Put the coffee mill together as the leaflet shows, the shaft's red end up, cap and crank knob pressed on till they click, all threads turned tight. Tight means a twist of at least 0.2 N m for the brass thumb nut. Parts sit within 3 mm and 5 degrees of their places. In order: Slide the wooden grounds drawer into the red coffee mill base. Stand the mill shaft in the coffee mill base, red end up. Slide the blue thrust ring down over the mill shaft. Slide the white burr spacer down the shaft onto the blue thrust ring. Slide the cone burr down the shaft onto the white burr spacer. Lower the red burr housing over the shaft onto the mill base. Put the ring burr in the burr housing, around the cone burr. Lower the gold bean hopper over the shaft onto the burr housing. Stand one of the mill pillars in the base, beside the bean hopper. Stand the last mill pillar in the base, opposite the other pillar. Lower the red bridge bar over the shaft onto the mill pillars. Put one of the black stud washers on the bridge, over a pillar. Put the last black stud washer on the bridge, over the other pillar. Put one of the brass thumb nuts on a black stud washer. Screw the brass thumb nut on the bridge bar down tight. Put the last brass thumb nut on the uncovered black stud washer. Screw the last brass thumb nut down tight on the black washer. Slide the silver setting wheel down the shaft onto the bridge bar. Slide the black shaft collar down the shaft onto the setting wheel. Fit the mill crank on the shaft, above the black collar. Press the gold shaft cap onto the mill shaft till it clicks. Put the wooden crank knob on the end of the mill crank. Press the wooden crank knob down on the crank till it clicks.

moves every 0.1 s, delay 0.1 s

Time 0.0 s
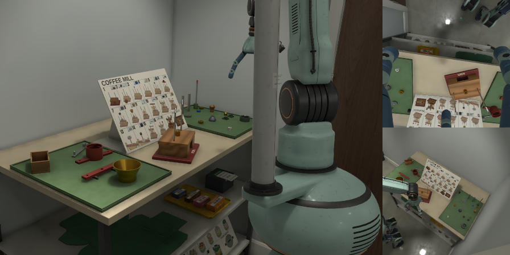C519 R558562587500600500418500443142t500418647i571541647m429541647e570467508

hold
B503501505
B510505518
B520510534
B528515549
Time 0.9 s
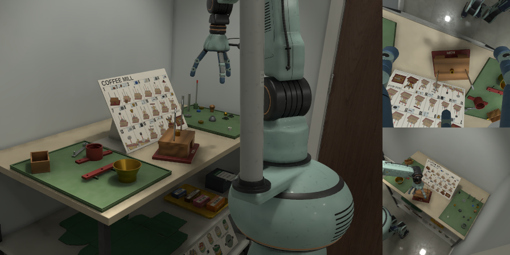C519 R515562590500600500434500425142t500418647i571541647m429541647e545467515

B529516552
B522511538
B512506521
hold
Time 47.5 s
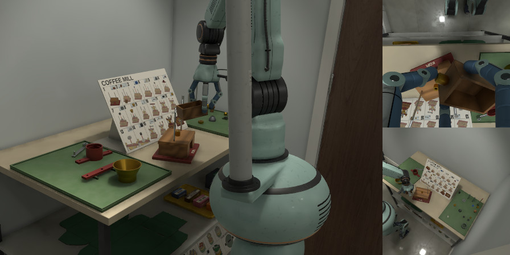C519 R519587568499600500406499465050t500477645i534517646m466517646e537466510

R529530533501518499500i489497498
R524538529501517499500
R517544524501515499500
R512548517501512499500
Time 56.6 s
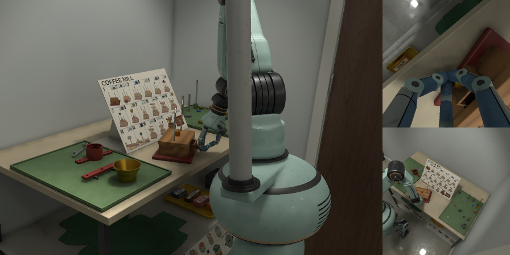C519 R516632587471596506406471518000t500494648i508505648m492505649e531489560

R491500502t500505498i494497497m507496496
R493500502t500505498i494497497m507496496
R493500501t500505497i494497497
Rt500505497
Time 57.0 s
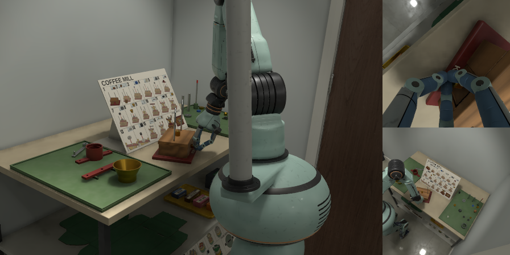C519 R513632588471596506406471518000t500494648i508504647m493504648e529489560

hold
R499500501t500505497i495498497m506498496
hold
hold
R506496498t500504498i496499498m506498497
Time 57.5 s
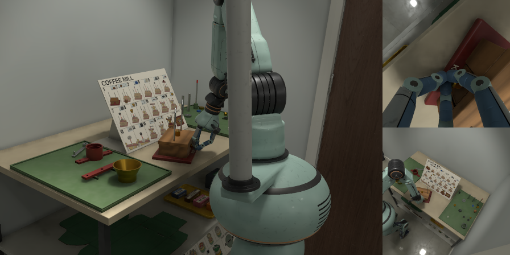C519 R513631588471596506406471518000t500494647i508504647m493504647e529489560

R513492497t500498499i500502499m501501499
R514486498500500498500t500487500i509506500m491506500
R510479498500500497500t500482500i514508500m485509500
R505468499499500495500t500484500i513508500
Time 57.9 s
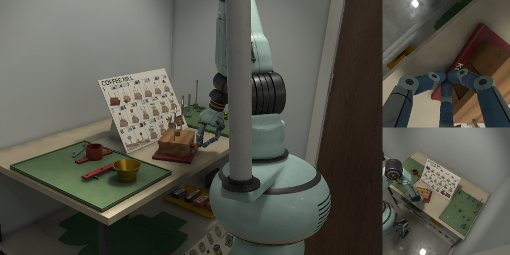C519 R518625587473596506406473518017t500483647i514508646m486508647e532484554

R503458499498500493500i508505500
R503452499498499492500
R504450500498499491500i501500500
R505449500498500490500m500499499
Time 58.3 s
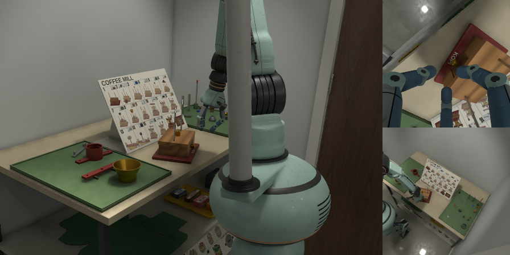C519 R520605586484599504403484518035t500474646i522513646m478513647e533473534

R505451500498500490500
R504455500498500492500t500501500m500499500
R503462500498500493500
R502473500498500495500
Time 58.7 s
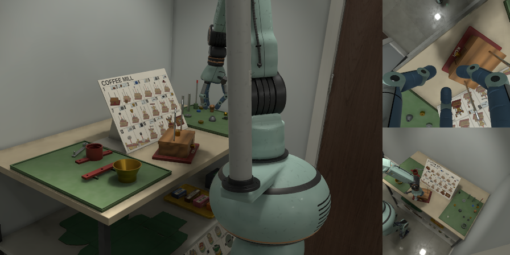C519 R522586586497600502402496519035t500475646i522513646m478512647e535468520

R501482500499500497500
R500491500499500498500
hold
hold
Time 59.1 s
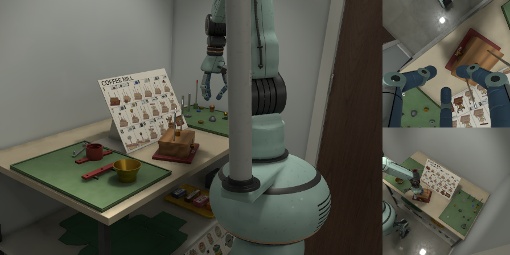C519 R522581586500600500402500519034t500475646i522513646m478512647e536467517

hold
B500498500
B501495500
B503491500
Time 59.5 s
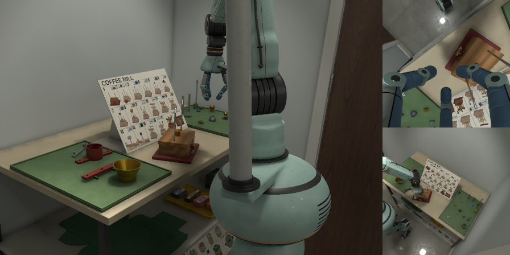C519 R523581586500600500402500519034t500475646i522513646m478512647e536467518

B505487500
B506483500
B507479499
B507477499
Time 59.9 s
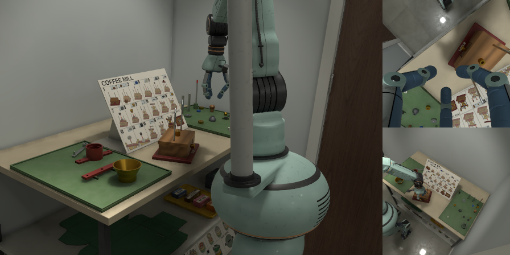C519 R525581594500600500402500519034t500475646i522513646m478512647e538467525

B508474500
B509472500
B510469500
B511467500
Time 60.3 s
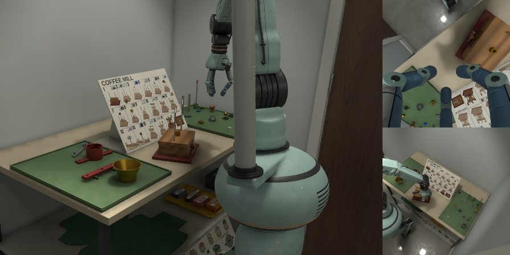C519 R528581606500600500402500519034t500475646i522513646m478512647e542467538

B512465500
B512464499
B512463499
B512463500
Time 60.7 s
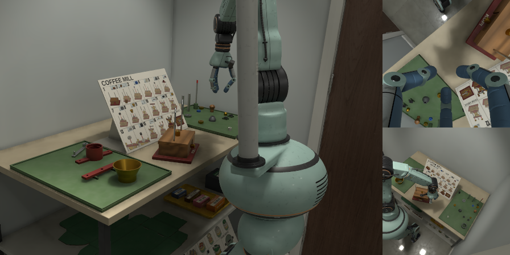C519 R533581623500600500402500519034t500475646i522513646m478512647e546467554

B512462500
B512463499
B512464499
R500500499 B512464500
